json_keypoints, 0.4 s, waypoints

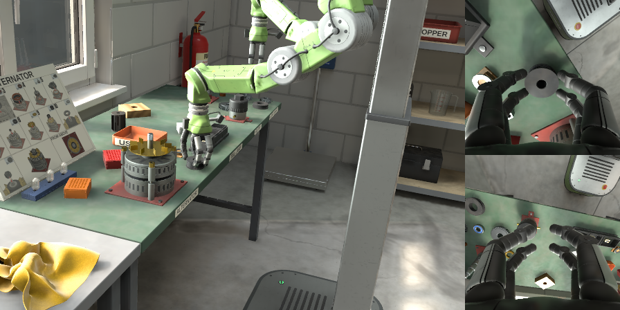R 398 -413 241, 0 0 -100, -24 97 0, 23, tips 18 -19 146, 18 20 147, -18 19 146, -18 -19 147. L 424 95 27, 0 0 -100, -77 64 0, 48, tips 18 31 147, 18 -33 147, -18 -32 147, -18 32 146. Base. Camera -118 1477 614, 27 -89 -36, -94 -32 8
{"right": {"points": [398.0, -412.9, 361.3, 402.7, -433.9, 241.3, 392.6, -392.1, 241.3], "thumb": [18.2, -19.4, 146.3], "index": [18.4, 19.6, 146.5], "middle": [-18.4, 19.0, 146.4], "ring": [-18.4, -18.9, 146.6]}, "left": {"points": [423.7, 94.7, 147.3, 397.6, 116.5, 27.3, 450.0, 73.1, 27.3], "thumb": [18.3, 31.3, 146.7], "index": [18.4, -32.7, 146.6], "middle": [-18.4, -31.9, 146.5], "ring": [-18.4, 32.4, 146.4]}, "base": [0.0, 0.0, 0.000]}

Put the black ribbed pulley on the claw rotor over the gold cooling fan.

{"right": {"points": [398.1, -412.9, 361.3, 402.7, -434.0, 241.3, 392.5, -391.9, 241.3], "thumb": [18.4, -19.8, 146.3], "index": [18.4, 20.0, 146.9], "middle": [-18.4, 18.4, 146.4], "ring": [-18.4, -19.2, 146.7]}, "left": {"points": [423.6, 94.8, 147.2, 405.8, 109.7, 27.2, 441.6, 80.1, 27.2], "thumb": [18.3, 11.6, 141.3], "index": [18.4, -6.0, 138.7], "middle": [-18.4, -5.0, 138.8], "ring": [-18.4, 6.7, 139.5]}, "base": [0.2, -0.1, 0.000]}
